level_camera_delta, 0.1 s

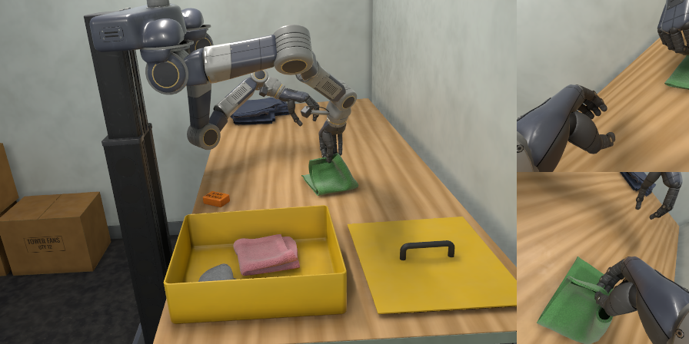R 182 551 1425, 2 99 -15, -18 15 97, 2, tips 17 41 122, 21 59 125, 4 58 124, -13 54 122, -27 56 109. L 141 499 1703, 33 94 -8, -92 34 21, 40, tips 14 -19 124, 21 -75 125, 4 -74 125, -13 -75 122, -28 -77 109. Base. Camera 639, -3 38 93, 100 8 0

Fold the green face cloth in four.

R500502502499500500498t501512495i499490496m500496499r500500500l500500500 L500500500500500500501t500499500i500500500m500501500r500501500l500500500 B500500500
